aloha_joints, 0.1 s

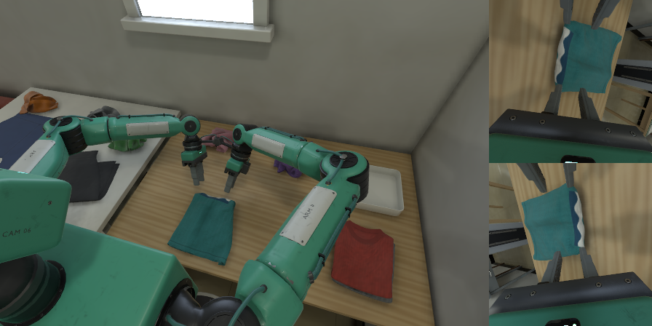R joints 86 25 -106 83 121 -78 -36, 540 -63 99, -49 21 -85, 86 0 -50, 32. L joints 79 25 -95 83 113 -85 -33, 539 57 101, -50 -21 -84, -86 1 50, 31. Torso joints 625. Base. Camera 59 -304 871, 60 22 -77, 28 -96 -5
[1.380, 0.438, -1.662, 1.445, 1.978, -1.483, -0.577, 0.28, 1.504, 0.428, -1.856, 1.450, 2.113, -1.368, -0.627, 0.29, 0.625, 0.000, 0.000, 0.000]

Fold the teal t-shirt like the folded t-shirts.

[1.421, 0.483, -1.685, 1.555, 1.928, -1.416, -0.527, 0.28, 1.543, 0.474, -1.866, 1.560, 2.046, -1.305, -0.570, 0.29, 0.626, 0.000, 0.000, 0.000]
